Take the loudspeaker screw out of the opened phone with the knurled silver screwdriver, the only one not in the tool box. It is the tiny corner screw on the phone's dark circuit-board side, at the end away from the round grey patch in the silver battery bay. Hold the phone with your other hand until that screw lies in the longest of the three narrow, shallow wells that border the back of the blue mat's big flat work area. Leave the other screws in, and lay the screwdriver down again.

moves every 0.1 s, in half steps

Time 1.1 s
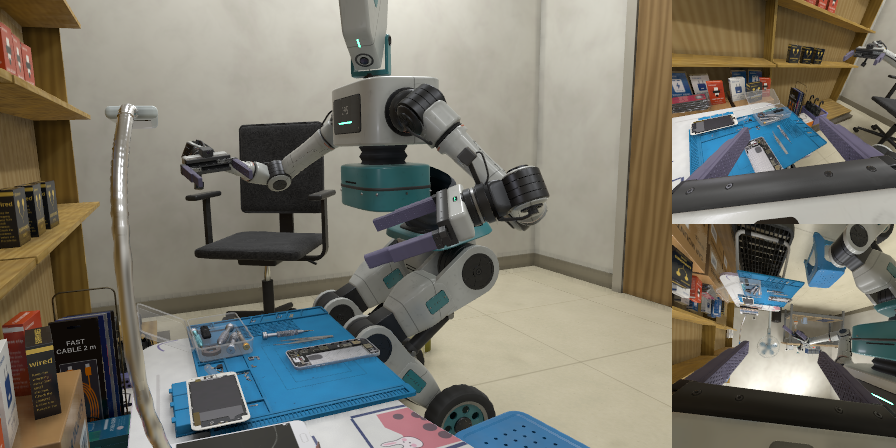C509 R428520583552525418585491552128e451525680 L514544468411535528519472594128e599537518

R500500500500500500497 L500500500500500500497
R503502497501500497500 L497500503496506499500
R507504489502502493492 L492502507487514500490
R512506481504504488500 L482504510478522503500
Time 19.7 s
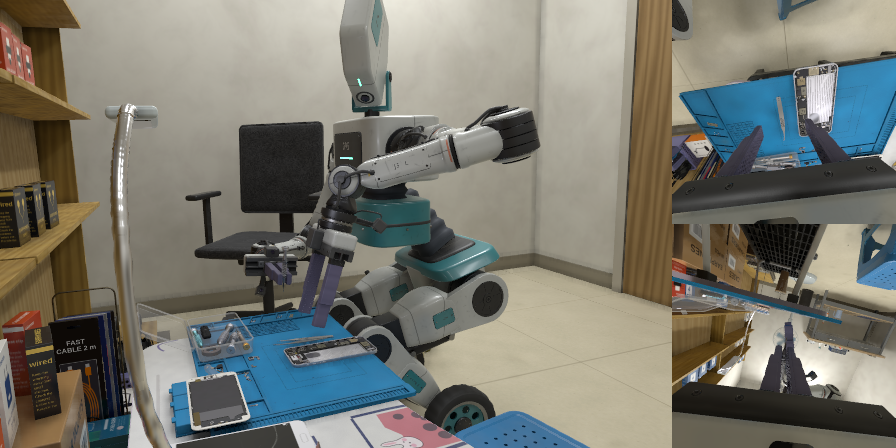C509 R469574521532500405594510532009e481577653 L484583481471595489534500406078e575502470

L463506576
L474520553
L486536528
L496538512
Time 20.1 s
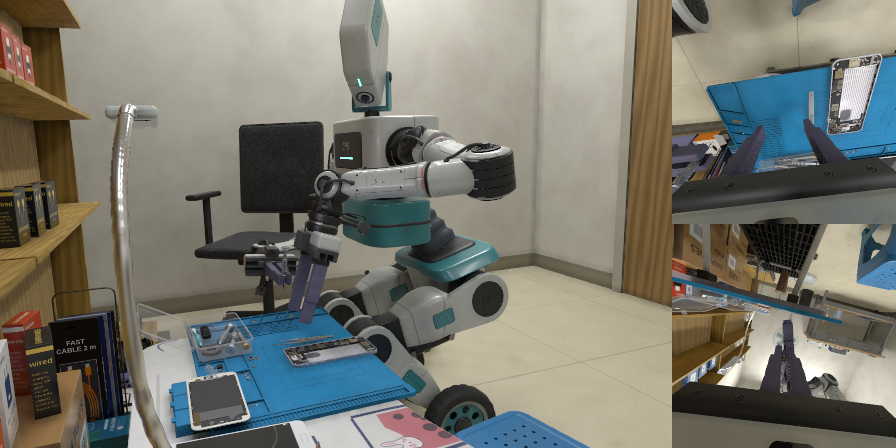C509 R469574521532501405594510532009e480577653 L478587493471595490534500406072e566516468

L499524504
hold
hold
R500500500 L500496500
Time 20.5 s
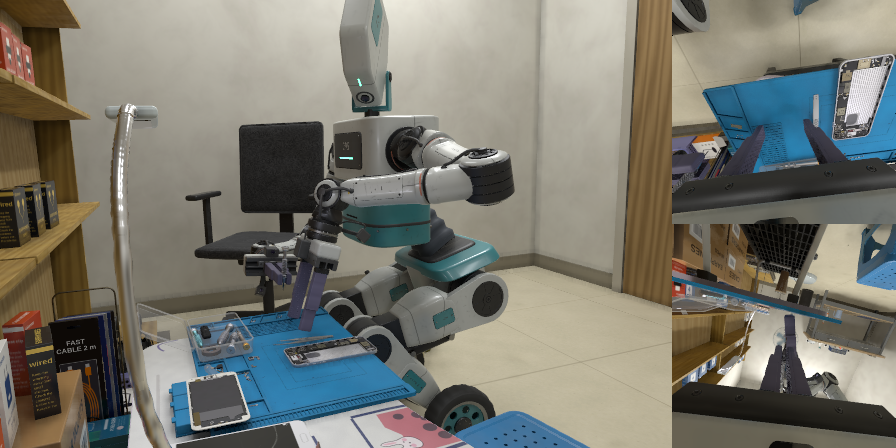C509 R469574521532500405594510532009e481577653 L478590494471595490534500406072e565517468

L500482500
L502466495500500500505
L514464474501500496500
L527474450503500490512
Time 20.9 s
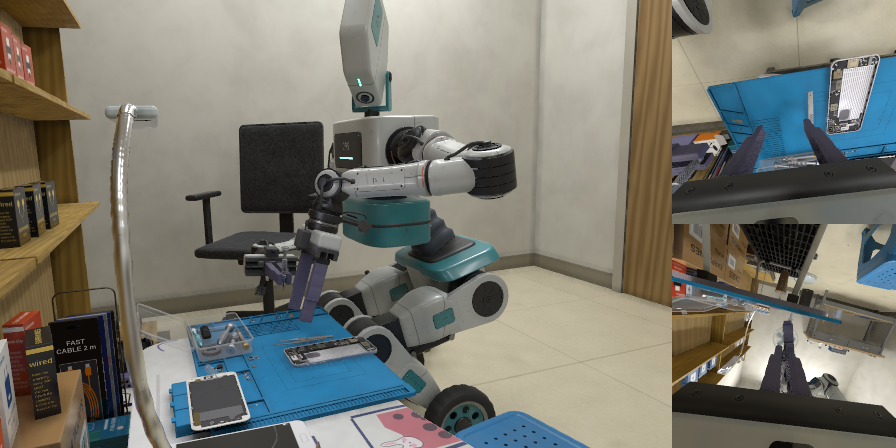C509 R469574521532500405594510532009e481577653 L480584491472596490534500406072e567513468

L537488428504500488500
L544498417506500485510
L545500415506498485500
L544502417504498486504
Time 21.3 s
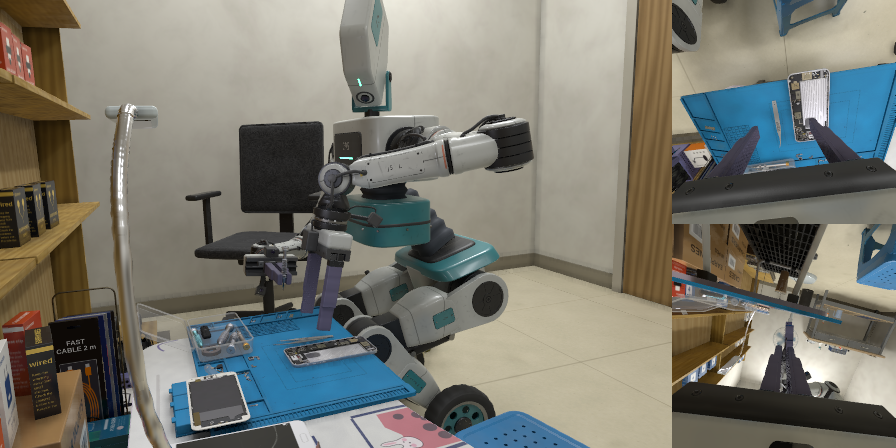C509 R469574521532500405594510532009e481577653 L488582474482598494534501406092e574502470

L537510430504500488500
L529518448503500490500
L516526471
L506530492
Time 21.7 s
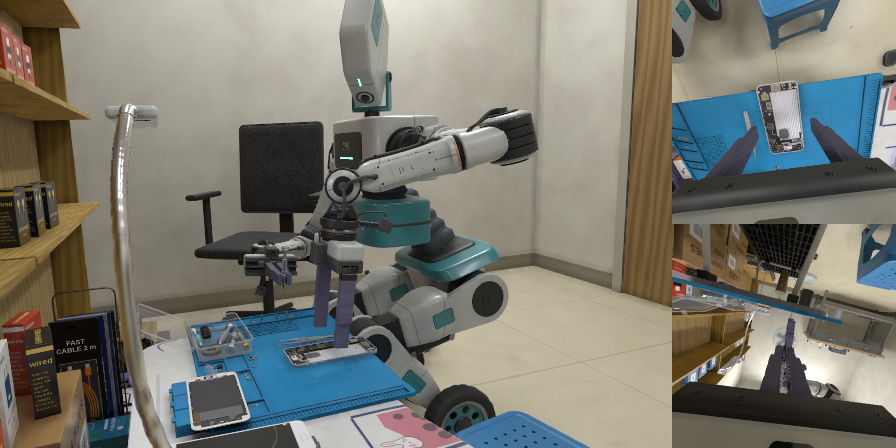C509 R469574521532500405594510532009e480577653 L494586463488599497534501406096e575500470

L500520500
hold
L500500500
hold
L500502500
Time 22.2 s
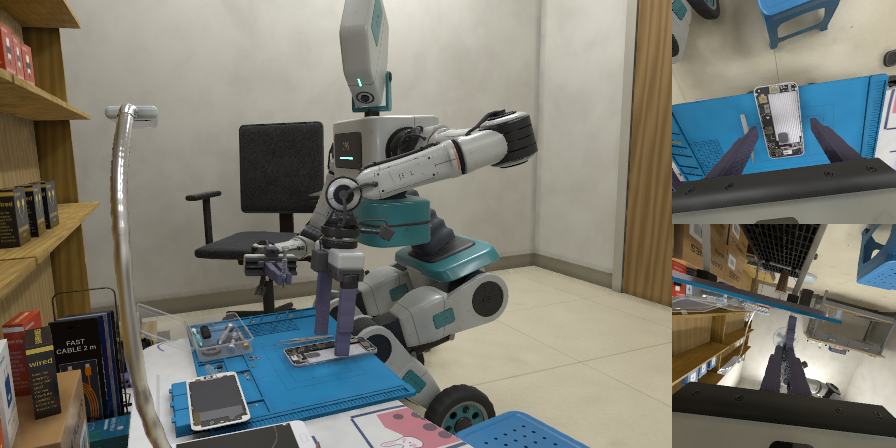C509 R469574521532500405594510532009e480577653 L495589463488599496535500406096e575501470

L496508501
L495516504
L495516504
L497514503
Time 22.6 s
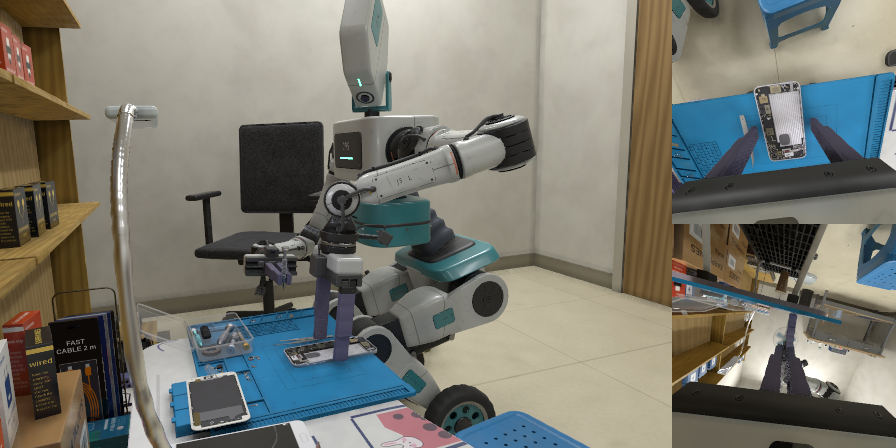C509 R469574521532500405594510532009e480577653 L494591464488599496535500406096e574503469

L499512503
L498510501
hold
L500502500
